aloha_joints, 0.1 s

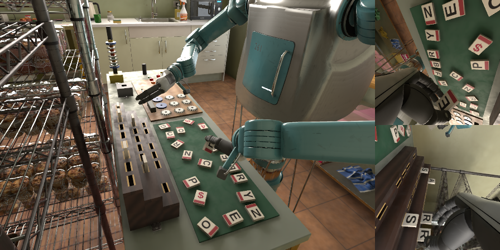R joints 39 49 -69 118 -29 -35 27, 510 -126 175, 86 -8 -51, 28 90 33, 35, tips 15 22 124, 21 72 125, 4 72 126. L joints 60 65 -86 112 -59 49 -22, 358 143 146, 33 -91 -27, 73 7 68, 28, tips 16 -22 125, 21 -65 126, 4 -66 125. Torso joints 352. Base. Camera 597 563 501, -30 -79 -53, -94 33 3
[1.051, 1.142, -1.503, 1.956, -1.029, 0.850, -0.389, 0.29, 0.016, -0.022, 0.125, 0.021, -0.065, 0.126, 0.004, -0.066, 0.125, 0.674, 0.854, -1.207, 2.063, -0.499, -0.614, 0.478, 0.37, 0.015, 0.022, 0.124, 0.021, 0.072, 0.125, 0.004, 0.072, 0.126, 0.352, 0.000, 0.000, 0.000]

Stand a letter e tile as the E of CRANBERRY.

[0.963, 1.142, -1.436, 1.910, -0.836, 0.815, -0.523, 0.14, 0.016, -0.029, 0.123, 0.021, -0.061, 0.125, 0.004, -0.065, 0.125, 0.681, 0.853, -1.208, 2.105, -0.360, -0.702, 0.497, 0.37, 0.015, 0.021, 0.124, 0.021, 0.072, 0.125, 0.004, 0.072, 0.126, 0.352, 0.000, 0.000, 0.000]
